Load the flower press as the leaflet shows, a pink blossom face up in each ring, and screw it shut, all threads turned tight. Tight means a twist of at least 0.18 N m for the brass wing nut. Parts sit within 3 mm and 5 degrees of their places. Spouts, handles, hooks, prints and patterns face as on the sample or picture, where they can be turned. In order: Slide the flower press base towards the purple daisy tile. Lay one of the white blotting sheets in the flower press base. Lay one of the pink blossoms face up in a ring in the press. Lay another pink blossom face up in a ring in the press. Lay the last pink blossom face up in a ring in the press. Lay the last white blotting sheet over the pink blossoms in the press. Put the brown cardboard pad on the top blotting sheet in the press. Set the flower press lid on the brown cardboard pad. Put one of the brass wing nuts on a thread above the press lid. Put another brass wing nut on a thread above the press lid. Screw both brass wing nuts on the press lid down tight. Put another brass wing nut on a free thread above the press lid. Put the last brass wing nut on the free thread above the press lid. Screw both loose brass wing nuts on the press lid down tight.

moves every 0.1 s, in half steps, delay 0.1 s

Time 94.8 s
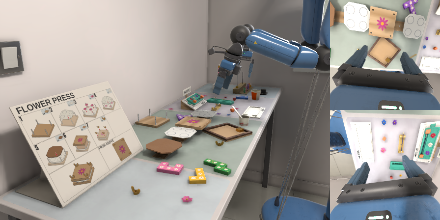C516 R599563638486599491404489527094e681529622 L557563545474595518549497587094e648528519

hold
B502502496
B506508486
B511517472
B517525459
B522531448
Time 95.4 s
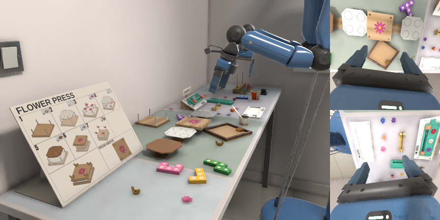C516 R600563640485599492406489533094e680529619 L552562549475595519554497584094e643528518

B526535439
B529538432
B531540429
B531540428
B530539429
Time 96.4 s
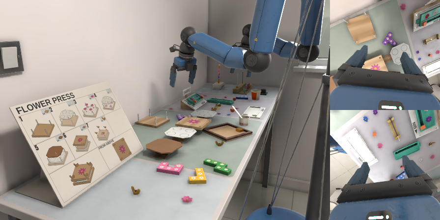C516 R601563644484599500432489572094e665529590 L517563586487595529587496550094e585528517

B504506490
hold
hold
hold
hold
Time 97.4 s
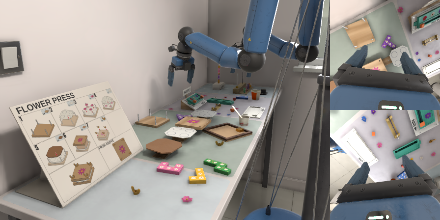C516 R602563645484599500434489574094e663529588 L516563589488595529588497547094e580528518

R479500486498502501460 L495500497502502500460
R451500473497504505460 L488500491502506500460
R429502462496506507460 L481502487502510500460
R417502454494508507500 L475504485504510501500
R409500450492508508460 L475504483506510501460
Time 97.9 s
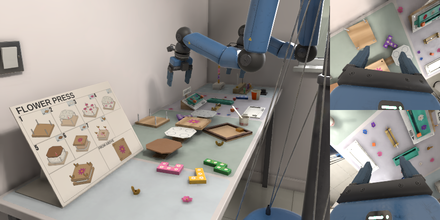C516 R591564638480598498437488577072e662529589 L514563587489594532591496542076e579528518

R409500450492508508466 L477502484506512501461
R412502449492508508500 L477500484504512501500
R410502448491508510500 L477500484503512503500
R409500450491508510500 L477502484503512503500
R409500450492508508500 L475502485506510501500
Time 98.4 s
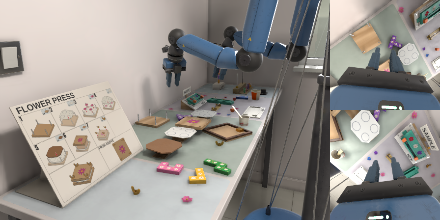C516 R566564625473596493444490582030e652528595 L507564582491593537595496532029e577528518

R409500450492508508500 L475502485506510501500
R409500450492508508500 L475502483505512503500
R409500450492508508500 L477502484503512503500
R409500450492508508500 L477502484504510501500
R411500451492508508500 L477502484506510501500
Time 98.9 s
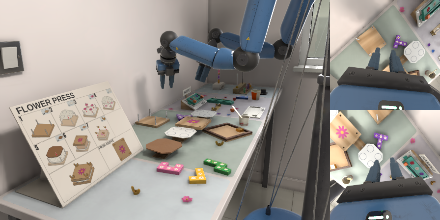C516 R540565611466593489451493587030e638526597 L500564578494591542598497521029e574527518

R411500451489508510500 L475502483505512503500
R409500450489508510500 L477502484505512503500
R409500452492506508500 L477502484505510503500
R411500453492506508500 L477500484505510503500
R413500453492508508500 L477500484505510503500
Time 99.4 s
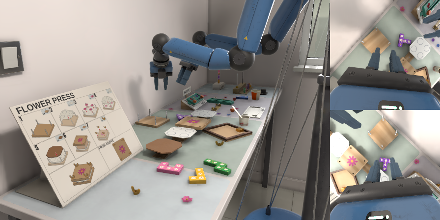C516 R515565597458589483457497590030e621520597 L493565574496588547599499511029e570526518

R427500461492506506500 L481502487503508503500
R447498472495504505500 L486500490501506502500
R474498487
R494498499
L502500500500500500500
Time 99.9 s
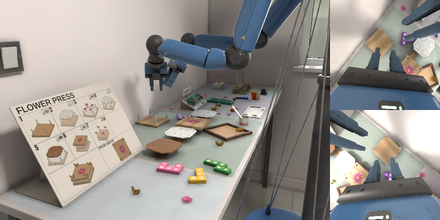C516 R501565589454587481461500592030e608513595 L489565571498587550600500505029e566526517

hold
R500500500
hold
R500504500 L500502500
R500514500e500516500 L500514500e500516500
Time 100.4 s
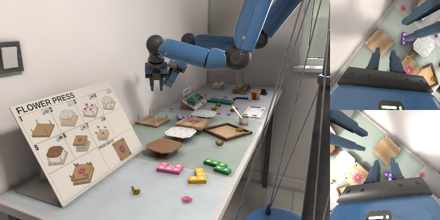C516 R501565589454587481461500592030e608513595 L490565571498587550600500505029e566526517

R502530500e500534500 L500530500e500534500
R502542500e500542500 L500542500e500542500
R500552500e500540500 L500550500e502542499
R498550500e498540500 L500550500e502540499
R500540500e500540500 L500542500e500540500
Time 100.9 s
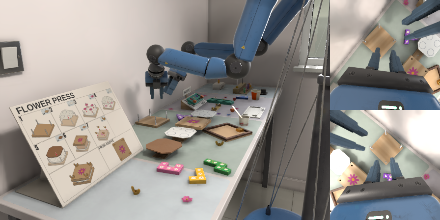C516 R501577589454587481461500592030e608521595 L490576571498587550600500505029e566534517

R500534500e500540500 L500536500e500540500
R502538500e500540500 L502538500e500540500
R500538500e500540500 L502538500e500540500
R500534500e500540500 L500534500e500540500
R500522500e500538500 L500522500e498536500
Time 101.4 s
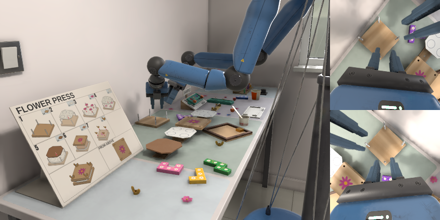C516 R501587589454587481461500592030e608532595 L490587571498587550600500505029e566545517

R500510498 L500508500
hold
hold
R502500500
hold
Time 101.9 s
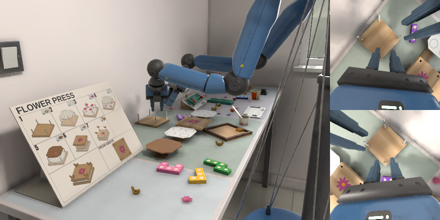C516 R501589589454587481461500592030e608536595 L490589571498587550600500505029e566550518

R498504500498500500492 L499506498500500500492
R491520494498498500500 L493520488500496500500
R486538488500496500500 L488536483502494499500
R490546489500496500500 L491548487
R497548495 L496550493
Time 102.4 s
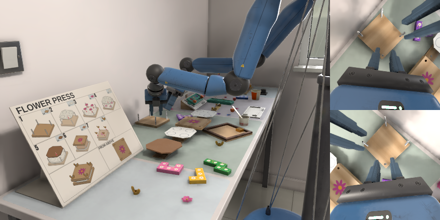C516 R499595588455587479459500591024e605535595 L488595569497586551600499507023e566550517

R500542500 L500542498
R501530502 L502530500
R502514500 L502516500
L500504500
hold
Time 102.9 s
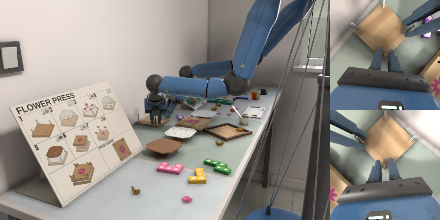C516 R499603588455587479459501591022e603533595 L488604568497586551600499507021e566550517

R500500500500500500478 L500498500500500500478
hold
hold
L500500500
hold
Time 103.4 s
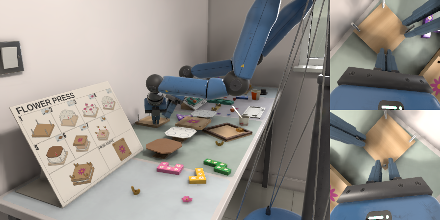C516 R499603588455587479459501591019e603533595 L488603568497586551600499507005e566550517

hold
hold
hold
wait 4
R514498493500498500500 L515500491498498500500
R526498486500496500500 L527500484498496500500
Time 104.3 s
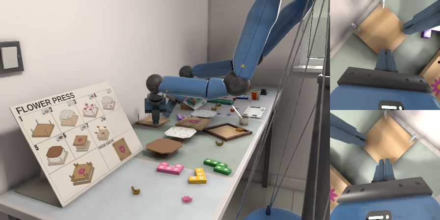C516 R499603588454587479459500591005e603533595 L487603568496586551600500507005e566550517

R531498483500496500500 L534500480500494500500
R531498483500494500500 L534500480498494500500
R531498485500494500500 L534500482498494500500
R529498485500494500500 L532500481500494500500
R527500484500496500500 L530500481500496500500
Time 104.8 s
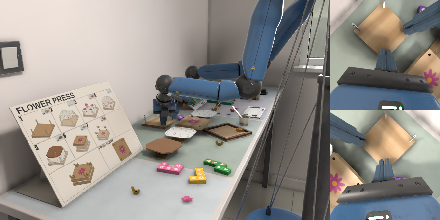C516 R507603583456587477455500589005e611539593 L496603564494586550599500512005e577552513

R524500486500496500515 L527500482498496500515
R517500492 L519500490
L507500496
hold
hold
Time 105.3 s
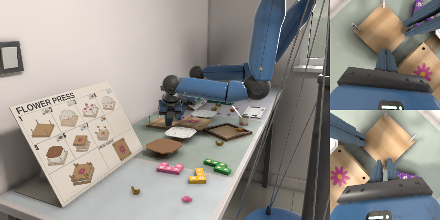C516 R512603580456587476452500588017e617542592 L502603560492586550599500515005e584553511

L500500502500500500500
hold
hold
R502494499 L500494500
R500476500 L500476500
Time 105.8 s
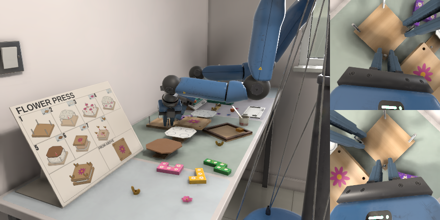C516 R512603580456587476452500588020e616542592 L502603560493586550599500515020e584553511

R500456500 L500456500
R500446500 L500448498
R502450500 L500450500
R502470500 L500470500
R500492500 L502490500
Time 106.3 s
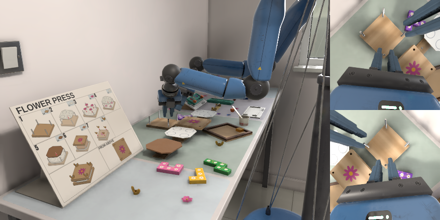C516 R512591580456587476452500588020e617542592 L502592560492586550599500515020e583552512

hold
hold
R522500502500492500480 L512500519498508500480
R547500502502484499500 L525500541498516500500
R569500503503478497500 L539500559496522501500
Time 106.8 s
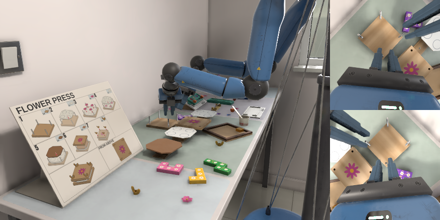C516 R515592581458587475449500586020e619543593 L503592563495587549599500511020e583552512

R583500505503472497500 L548500572496528501500
R592502505503468497500 L550500579498532501500
R592502505501468496500 L550500579498532500500
R592502505500468498500 L548500580498532500500
R592502505500468498500 L548500580500532500500
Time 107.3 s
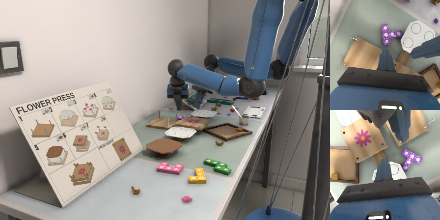C516 R538592582468588466427500569000e634549594 L517592584507589546599501483000e580552515

R592500505500468498500 L548498578500530498500
R588500504498470500500 L547498574500530498500
R571500504498476500500 L538498561502524499500
R553500503498482500500 L528498544502518499500
R527502501500490500500 L515500522
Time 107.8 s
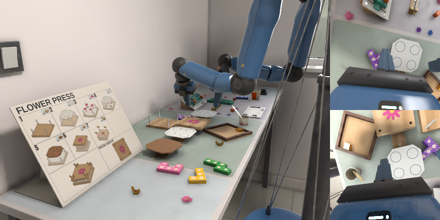C516 R561591583477588459412500548000e651552593 L529592603520588542591500458000e575551523

R507500498500496500500
R500500498
hold
hold
L500498500500502500500
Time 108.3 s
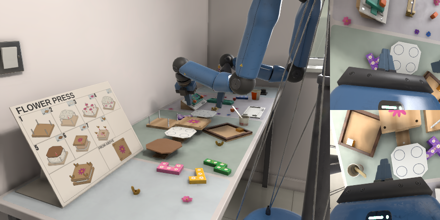C516 R563592583479588458410500545000e653552593 L530592605521588542590500456000e574550524

R498508501 L502508499
R495524503 L505524497
R493536502 L507536496
R493538502 L507536496
R493530502 L507530498
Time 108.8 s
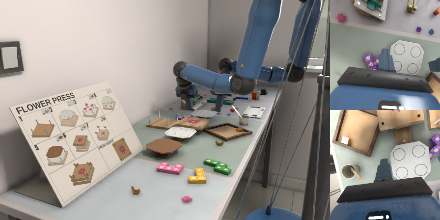C516 R562597583479588458410500545000e653552593 L531597604521588542589500455000e575551524

R493516504 L507518498
R493506504 L507508496
R495502503 L507502496
R495500503 L507498498
R493500502 L507498498
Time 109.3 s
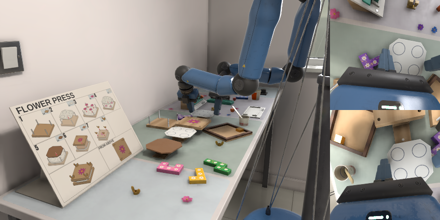C516 R560601584479588458410500545000e651552593 L533601603521588542589500455000e576551522

L505500497
R498500501500500498500
R500488500 L500490500
R500470500 L500472500
R500460500 L500458500
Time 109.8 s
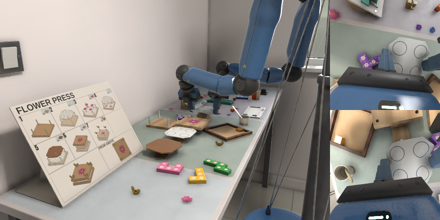C516 R559600584480588458411501545000e650552593 L533600603521588542589500455000e577551522

R500458500 L500456500
R500468500 L500468500
R500484500 L500486500
hold
hold
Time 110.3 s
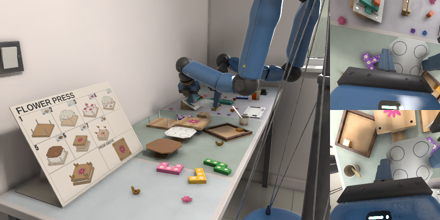C516 R559592584480588458411501545000e649552593 L533592603521588542589500455000e577551522

R481500493 L484500492
R465500485 L465500485
R455500482 L453500482
R449500481 L449500481
R447500480 L449500481
